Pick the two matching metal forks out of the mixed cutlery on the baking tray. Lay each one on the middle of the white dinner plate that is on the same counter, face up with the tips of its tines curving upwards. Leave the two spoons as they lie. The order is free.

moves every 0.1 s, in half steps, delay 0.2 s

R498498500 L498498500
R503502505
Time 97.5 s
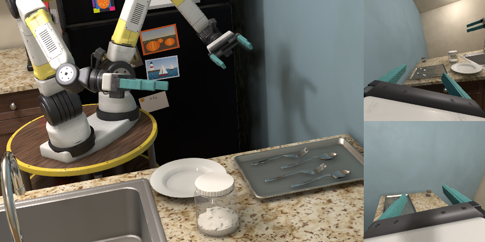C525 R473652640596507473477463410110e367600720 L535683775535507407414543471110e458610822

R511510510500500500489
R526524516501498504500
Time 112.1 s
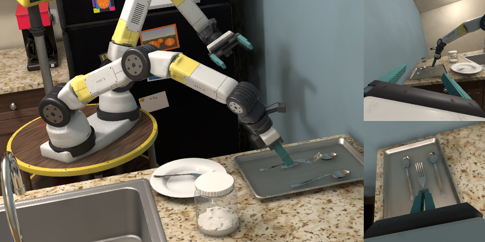C525 R561729656548587510520500402007e456652695 L535683776535507406414543471110e457610822

R391484499501506504500
R389492499499506506500
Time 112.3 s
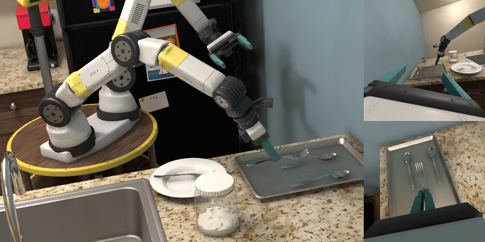C525 R550725656548588508517500401007e449641697 L535682776535507406414543472110e457610822

R389496499499508506500
R389498499499508506500
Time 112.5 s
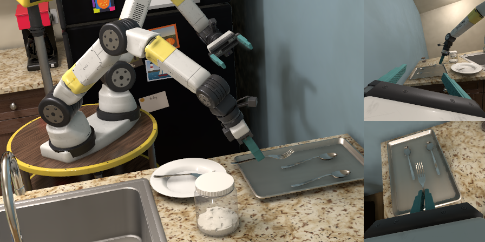C525 R538723656547588507514500401007e441631699 L535682776535507406414543472110e457610822

R387500497499508506500
R389500497501508504500
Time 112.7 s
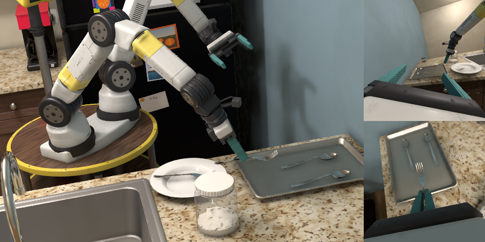C525 R526723656545589505511500401007e434624700 L535682776535507406414543472110e457610822

R389502497501508504500
R389504497499508506500
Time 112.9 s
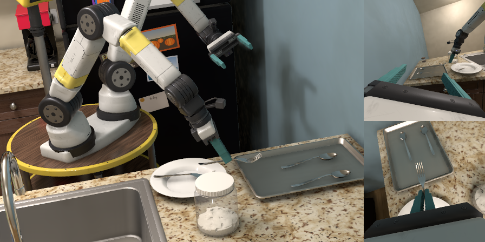C525 R513723656544590503508500400007e426618701 L535682776535507406414543472110e457610822

R393508499499508506500
R405512499501506504500
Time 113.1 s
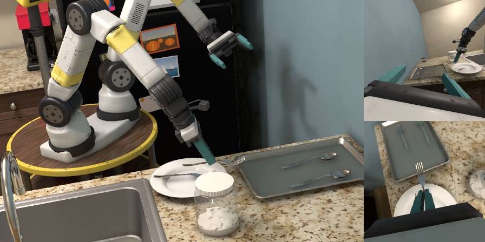C525 R501724655543590502505500400007e418613702 L535682776535507406414543472110e457610822

R423516499502504502500
R450518499500502502500
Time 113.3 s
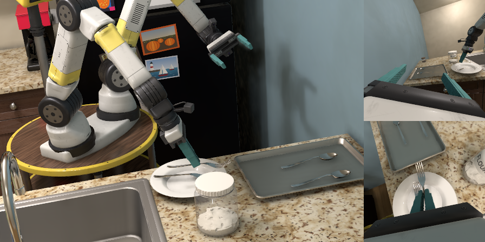C525 R490725655542591501502500400007e411610703 L535682776535507406414543472110e458610822

R474518500
R488510498
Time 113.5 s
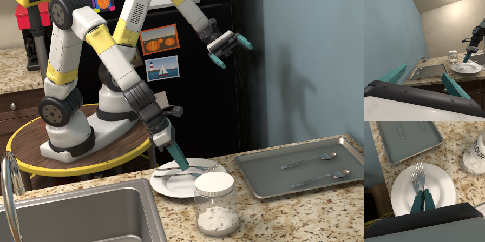C525 R482727655541591501501500400007e406608703 L535682776535507406414543472110e458610822

hold
hold
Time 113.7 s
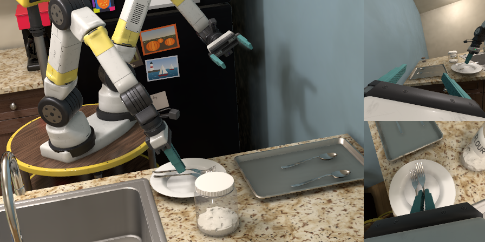C525 R480729655540591500501500400007e406608702 L535682776535507406414543472110e458610822

hold
hold
hold
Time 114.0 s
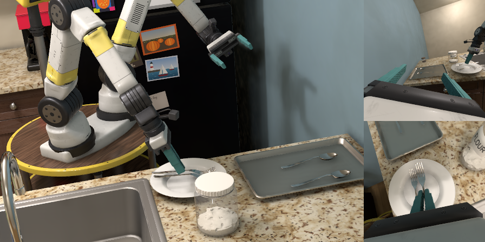C525 R480729655540591500501500400007e406608702 L535682775535507406414543471110e458610822

R500500502
hold
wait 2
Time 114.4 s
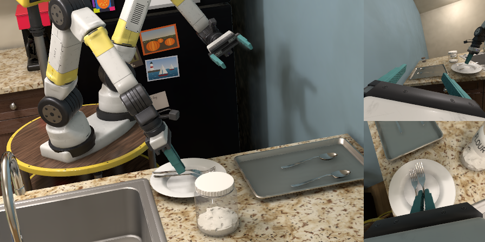C525 R480729655540591500501500400007e406608702 L535682776535507407414543471110e457610822

R498508500
R498518500
R498526500
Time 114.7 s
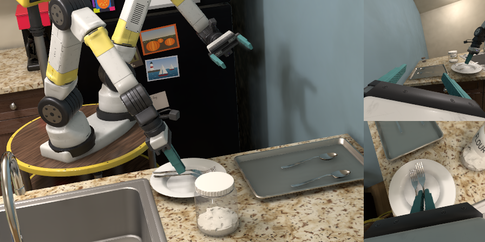C525 R480729655540591500501500400007e406608702 L535682776535507407414543471110e457610822

R498530500
R498524500
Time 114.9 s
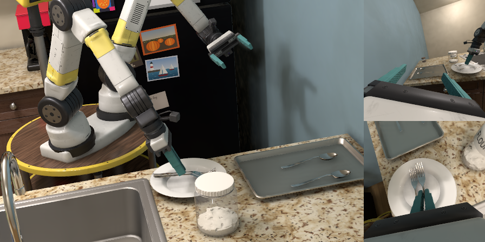C525 R481731655540591500501500400007e407609701 L535682776535507407414543471110e457610822

R496516499500500500516
R498508502
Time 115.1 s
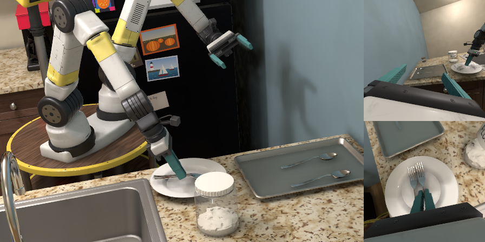C525 R481735655540591500501500400007e409610699 L535682776535507407414543471110e457610822

hold
hold
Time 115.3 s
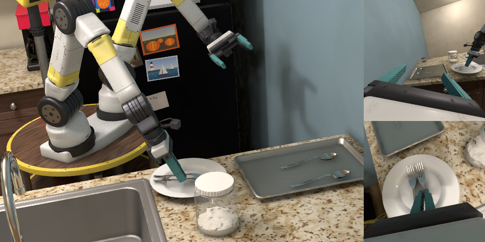C525 R480737655540592500501500400007e409611698 L535682776535507407414543471110e457610822

hold
hold
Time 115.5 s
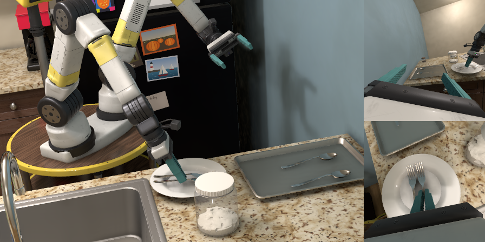C525 R481737655540592500501500400007e410611698 L535682776535507407414543471110e457610822

hold
hold
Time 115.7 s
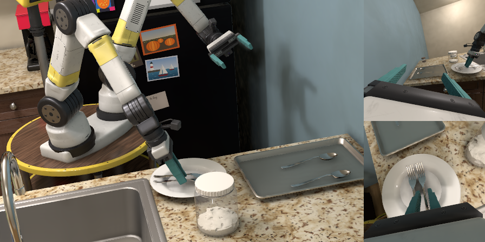C525 R481737655540592500501500400023e410611698 L535682776535507407414543471110e457610822

R496488501
R496476501
R498460502
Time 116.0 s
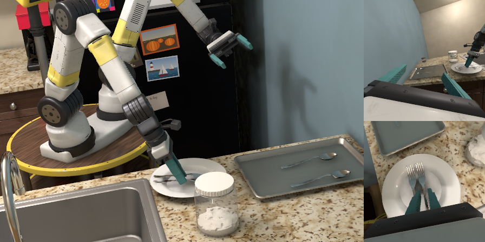C525 R481737655540592500501500400023e410611698 L535682776535507407414543471110e457610822

R496444501500500500540
R489426509500500500540
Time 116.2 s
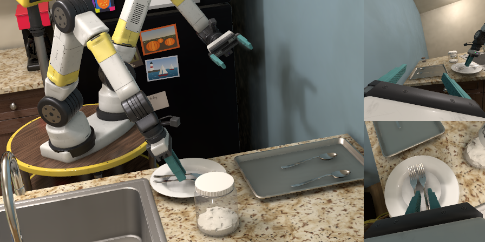C525 R480733655540592500501500400023e408610699 L535682776535507407414543471110e457610822

R480416515500500500540
R466418524500500500540
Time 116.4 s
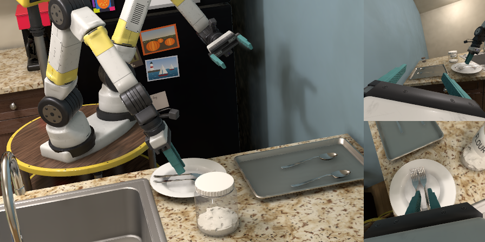C525 R480726656540591500501500400023e405608702 L535682776535507407414543471110e457610822

R460426529500500500540
R462436527500500500540
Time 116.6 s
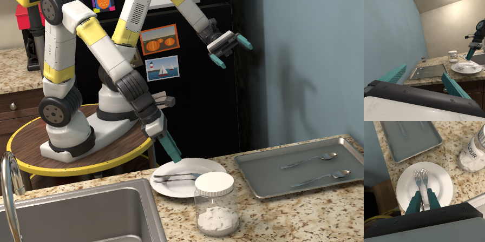C525 R477717658541591500501500400026e399605707 L535682776535507406414543471110e457610822

R466450524502500500540
R477466517502500500540
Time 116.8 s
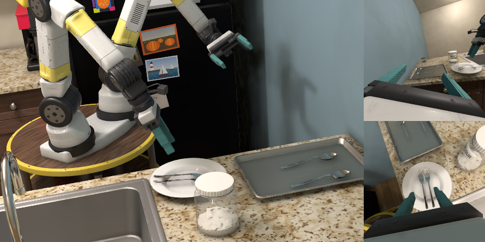C525 R473709661541591500501500400063e389602710 L535682776535507406414543472110e458610822

R484478510500500502540
R491488505500500502524
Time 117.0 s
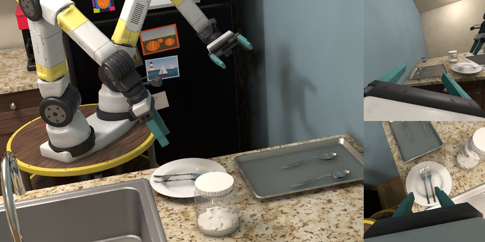C525 R470704663541591500501500400075e382601712 L535682776535507406414543472110e458610822

hold
hold
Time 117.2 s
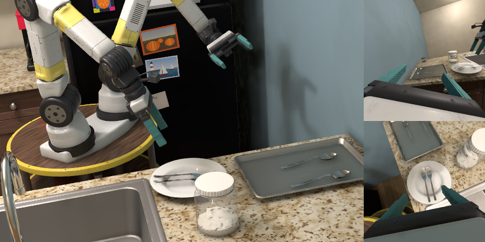C525 R469702664540592500501500400110e379601713 L535682776535507406414543472110e458610822

hold
hold
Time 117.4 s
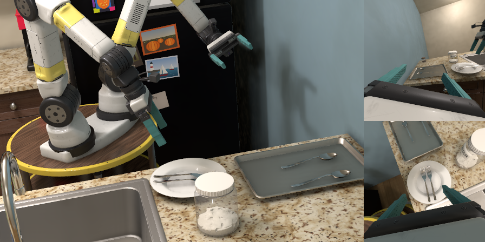C525 R469702664540592500500500400110e378601713 L535682775535507406414543471110e458610822

hold
hold
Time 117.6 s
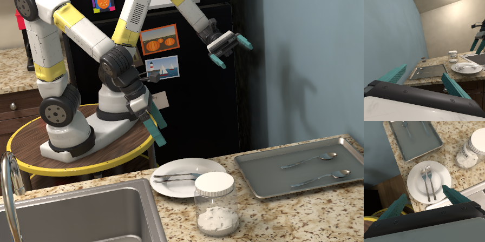C525 R469702664540592500500500400110e378601713 L535682775535507406414543471110e458610822

hold
hold
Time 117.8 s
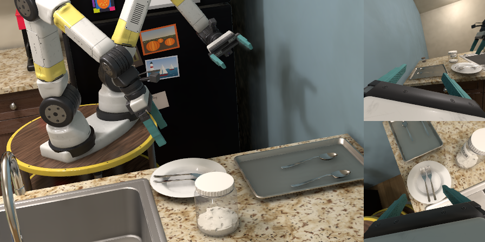C525 R469702664540592500500500400110e378601713 L535682776535507406414543471110e458610822

hold
